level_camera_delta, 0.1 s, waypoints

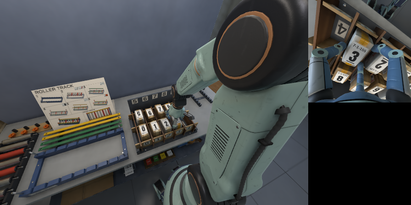R 131 563 359, 3 100 1, -94 3 -34, 65, tips 0 -45 147, 31 22 146, -32 22 145. Base. Head -30 47. Camera 1528, 0 74 68, 100 0 0

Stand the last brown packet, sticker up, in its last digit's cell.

R500500500500500500503t500501500i504500501m497500501 B500501500 E500500
